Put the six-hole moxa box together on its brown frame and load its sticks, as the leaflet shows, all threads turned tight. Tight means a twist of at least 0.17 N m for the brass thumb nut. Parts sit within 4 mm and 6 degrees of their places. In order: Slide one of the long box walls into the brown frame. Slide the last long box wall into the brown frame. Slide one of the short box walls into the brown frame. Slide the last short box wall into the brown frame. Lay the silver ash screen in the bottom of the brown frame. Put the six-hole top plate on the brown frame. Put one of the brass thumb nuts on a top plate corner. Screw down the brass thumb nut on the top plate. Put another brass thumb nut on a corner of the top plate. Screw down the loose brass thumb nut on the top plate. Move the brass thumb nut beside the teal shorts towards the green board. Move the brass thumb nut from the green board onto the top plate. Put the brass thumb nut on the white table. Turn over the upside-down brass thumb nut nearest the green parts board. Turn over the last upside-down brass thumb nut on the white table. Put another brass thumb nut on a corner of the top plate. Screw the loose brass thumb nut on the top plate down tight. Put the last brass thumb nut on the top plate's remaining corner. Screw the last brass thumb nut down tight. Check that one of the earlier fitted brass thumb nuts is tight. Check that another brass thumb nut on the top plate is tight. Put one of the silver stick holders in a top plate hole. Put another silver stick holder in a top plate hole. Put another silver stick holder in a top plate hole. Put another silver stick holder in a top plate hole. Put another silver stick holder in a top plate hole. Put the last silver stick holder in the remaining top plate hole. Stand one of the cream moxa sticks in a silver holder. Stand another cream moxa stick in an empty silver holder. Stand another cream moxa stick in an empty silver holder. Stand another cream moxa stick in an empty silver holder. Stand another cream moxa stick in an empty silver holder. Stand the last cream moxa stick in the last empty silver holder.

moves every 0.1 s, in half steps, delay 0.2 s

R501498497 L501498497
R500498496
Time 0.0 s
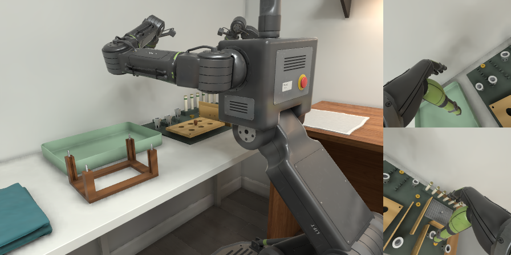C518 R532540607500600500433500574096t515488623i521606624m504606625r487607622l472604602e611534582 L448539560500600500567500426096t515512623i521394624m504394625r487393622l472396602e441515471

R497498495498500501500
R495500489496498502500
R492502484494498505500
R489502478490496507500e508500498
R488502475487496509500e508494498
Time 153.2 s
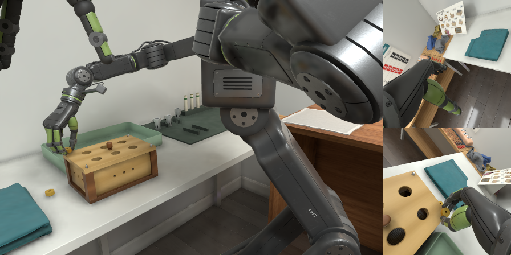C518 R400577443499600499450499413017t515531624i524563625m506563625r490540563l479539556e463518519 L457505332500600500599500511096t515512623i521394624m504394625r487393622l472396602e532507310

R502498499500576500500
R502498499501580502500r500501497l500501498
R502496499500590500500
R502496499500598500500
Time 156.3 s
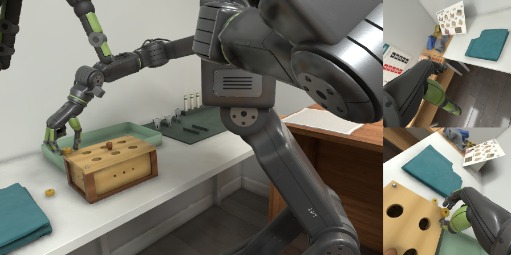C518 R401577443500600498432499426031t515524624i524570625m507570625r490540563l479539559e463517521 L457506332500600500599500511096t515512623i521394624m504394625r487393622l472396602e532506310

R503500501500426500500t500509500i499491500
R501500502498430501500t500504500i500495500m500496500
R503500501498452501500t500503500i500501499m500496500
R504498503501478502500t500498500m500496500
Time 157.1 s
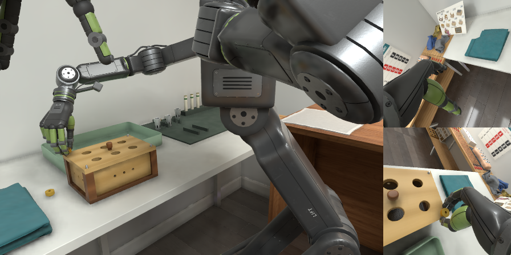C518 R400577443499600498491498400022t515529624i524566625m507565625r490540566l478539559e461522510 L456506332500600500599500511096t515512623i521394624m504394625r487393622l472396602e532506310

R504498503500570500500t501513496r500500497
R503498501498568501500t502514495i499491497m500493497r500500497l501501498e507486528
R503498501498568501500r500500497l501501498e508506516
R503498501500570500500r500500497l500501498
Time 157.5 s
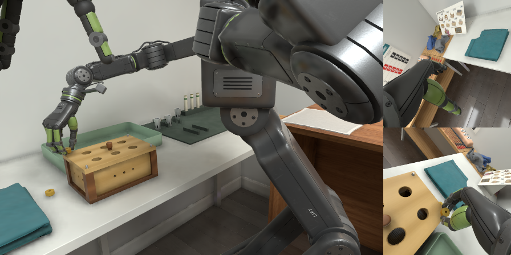C518 R401577443500600499451499413017t515532624i524564625m506564625r490540563l479539556e463518519 L457505332500600500599500511096t515512623i521394624m504394625r487393622l472396602e532507310

R503498501500576500500r500500497l500500498
R502496499500580500500
R502496499500590500500r500501497l500501498
R500498500500596500500
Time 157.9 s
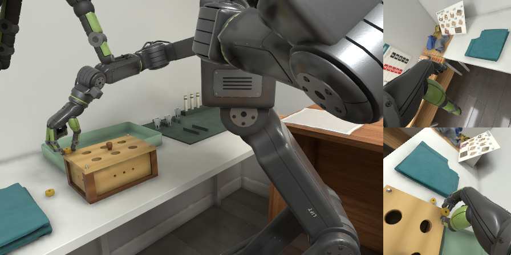C518 R401577443500600498414499450017t515532623i525564625m506564625r491540560l479540554e464519521 L457506332500600500599500511096t515512623i521394624m504394625r487393622l472396602e532507310

R500498500500600500500
R500496500502598499500t502514496i498492498r499501499l500501499e487510410
R500496500502586499500
R501496502503566501500
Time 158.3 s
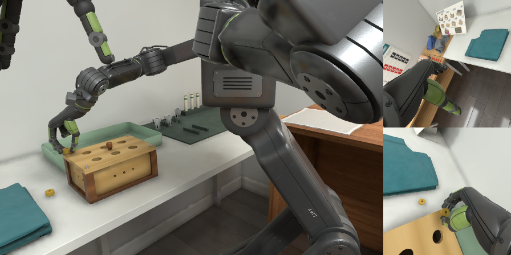C518 R401578442500600497402500518017t515531624i524563625m506563624r491541557l479541552e461524508 L457505332500600500599500511096t515512623i521394624m504394625r487393622l472396602e532507310

R501496502500536500500m500495498r500502499
R501498502500512500500
Rt502510497i499496498m500497499
hold
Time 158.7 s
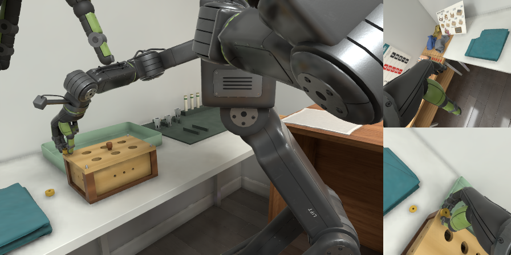C518 R401578442499600498422501562017t514531624i524563625m506563624r490542556l478542551e460525495 L457506332500600500599500511096t515512623i521394624m504394625r487393622l472396602e532506310

hold
Ri499495499
R501496502500494500500t501505499i500498500m500499500
R502496499500482500500t500499500i500501500m500501500
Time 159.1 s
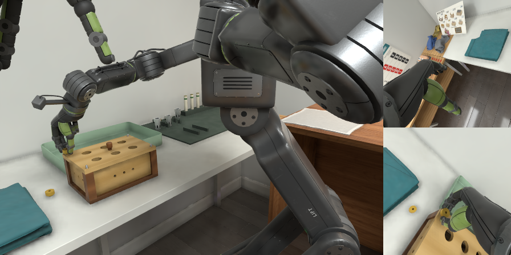C518 R401578442499600498422501563018t515530624i524563625m506563625r490543556l478542551e460525494 L457506332500600500599500511096t515512623i521394624m504394625r487393622l472396602e532506310

R500496500500458500500t500498500i500502500m500502500e499488538
R501496502500432500500t500496500i500504500m500504500
R504496503500414500500
R504498503497406499500e512488579
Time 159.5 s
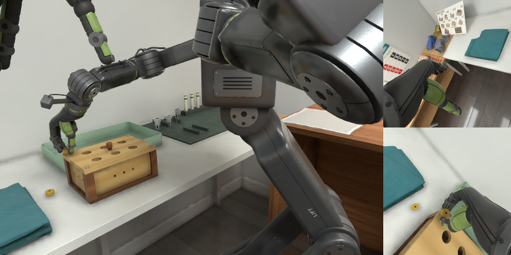C518 R401578442499600498410500543022t515528624i524565625m506565625r490543556l478542551e460524499 L457506332500600500599500511096t515512623i521394624m504394625r487393622l472396602e532506310

R504498503497404499500t500498500i500501500m500502500r500499502l500499501
R504498503498404501500i500502500r500498506l500499503
R503498501498412501500r500499504l500499504e509480540
R501498502498424501500r500497504l501497504e502474521
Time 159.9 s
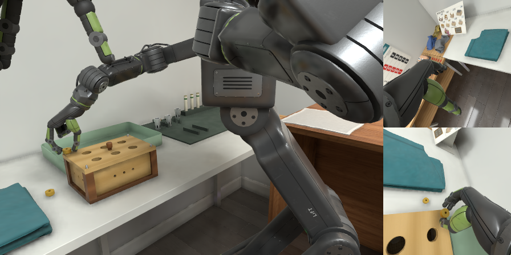C518 R401577442500600499403499474028t515525624i524568625m506569625r490543557l478541552e462521515 L457505333500600500599500511096t515512623i521394624m504394625r487393622l472396602e532506310

R499496503498428501500r500498504l501499505
R501498502499432498500l501499504
R501498502499434498500t501499500
R503500501498430501500t501504500i500496500m500496500r500501502
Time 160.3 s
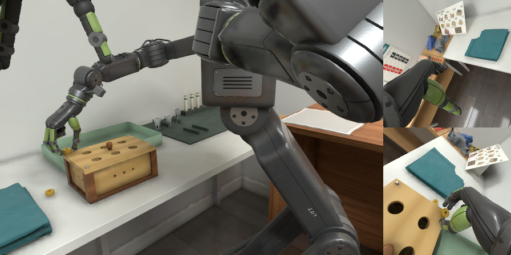C518 R401577443499600499433498426030t514525624i524569625m506569625r490540563l479539557e463517521 L457506332500600500599500511096t515512623i521394624m504394625r487393622l472396602e532506310

R501500502498426501500l500500501
R503500501498432501500i500496500m500496500
R504498498498454501500t500503500i500496500m500495500r500500501
R503498501500480500500i500496500
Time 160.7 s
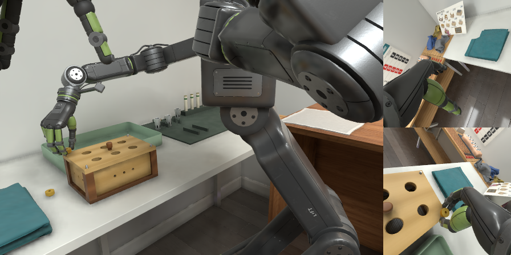C518 R400577443500600498479498402023t516528624i524566625m506566625r490540565l479539559e462522515 L457505332500600500599500511096t515512623i521394624m504394625r487393622l472396602e532506310

R501498502500504500500t500499500i499500500m500501500
R502498504503526501500t500506499i499499500m500498499r500500499l500500499
R502498504503550501500t501513496i499496498m500495497r500500497l501500497e509488545
R501498502500566500500t501511497m500495498
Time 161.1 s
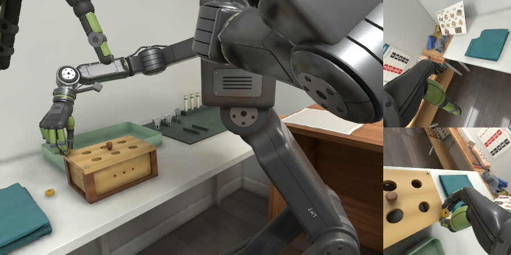C518 R400577443500600498488498401021t516528624i524564625m506564625r490540566l479539560e461523510 L457506332500600500599500511096t515512623i521394624m504394625r487393622l472396602e532506310

R503498501498570501500t501510497i499494498m500494498r500500497l501500497
R504496500498568501500t501511497i499493498m499493498r500500497l501500497e503486525
R504496498500568500500t501513497r500500497e508514512
R504498498500574500500t502515496i499492498m499492497r500500497l500500498e506534495
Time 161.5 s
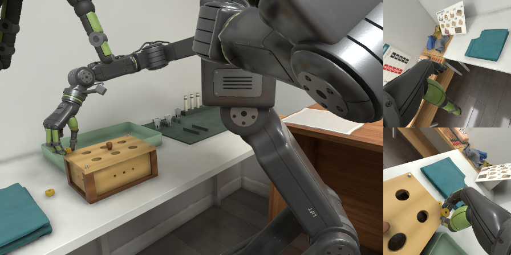C518 R400577443499600498444498417018t515530624i524563625m507563625r490540562l479539556e463519519 L457505332500600500599500511096t515512623i521394624m504394625r487393622l472396602e532506310

R504496500500580500500r500500497l500500498
R504496498500586500500m500492497
R504498498500596500500i499492498r499501498l500501498
R502498499500600500500
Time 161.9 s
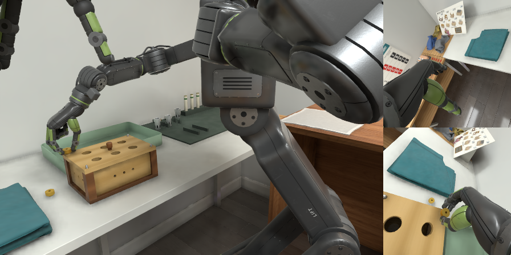C518 R401577443500600498408499460017t515531624i524563625m506563625r491540559l479539553e464523520 L457505332500600500599500511096t515512623i521394624m504394625r487393622l472396602e532507310

R501498497500602500500
R502496499502596499500r500501499l500501499e488508408
R504498498502582499500e487490415
R504498498502558499500e489480436
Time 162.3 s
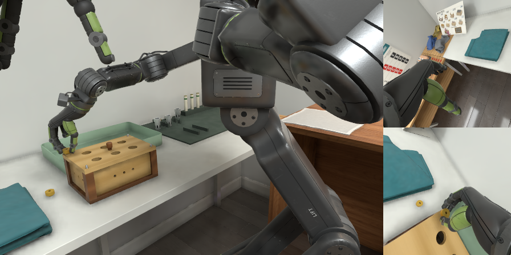C518 R401578442499600497405500532017t515530624i524562625m506562625r490541557l479540552e462528506 L457505332500600500599500511096t515512623i521394624m504394625r487393622l472396602e532507310

R504496500502528499500r500502499l500501500
hold
R503498501499502498500t503513496i498494498m500493497
Rt502510497i499495498m500494497
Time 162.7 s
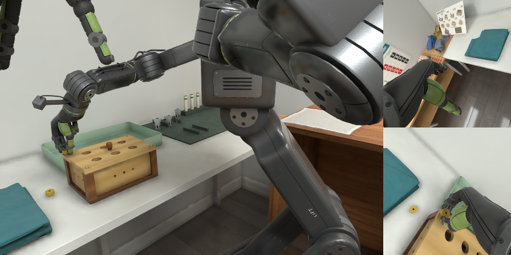C518 R401578442499600498422500562017t515530624i524562625m506563625r490542556l478541551e460526494 L457506332500600500599500511096t515512623i521394624m504394625r487393622l472396602e532507310

Rm500494498
hold
Rt502508498i499496499m500495498
R503496501500494500500t501503499i499498499m500498499
R502496499500484500500t500499500i500501500m500501500
